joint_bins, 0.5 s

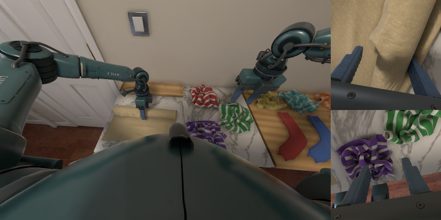R joints 122 56 -124 115 -76 77 -128, 407 -257 1052, -1 0 -100, 0 -100 0, 49. L joints 88 30 -117 89 -77 70 -36, 429 150 874, -25 -1 -97, 97 2 -25, 70. Torso joints 457. Base. Head 6 54. Camera 102 7 1375, 58 6 -81, 10 -100 0

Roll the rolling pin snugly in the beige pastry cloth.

128 128 128 128 128 128 128 114 113 109 137 75 166 170 91 138 128 128 128 128 128 128
